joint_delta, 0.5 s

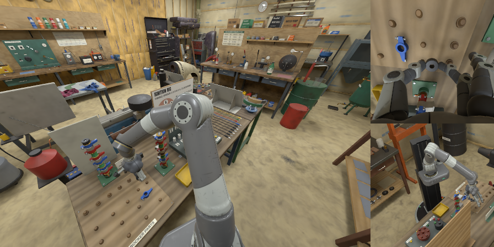R joints 13 33 47 112 -47 57 9, 506 213 72, 0 0 -100, 89 46 0, 28, tips 0 -27 175, 30 95 177, 0 24 178, -30 95 176. Torso joints 695. Camera 20 122 769, 73 -33 -60, -41 -91 0

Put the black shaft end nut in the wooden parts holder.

R489518491503486482565485t500513496i500500500m500480493r500500500
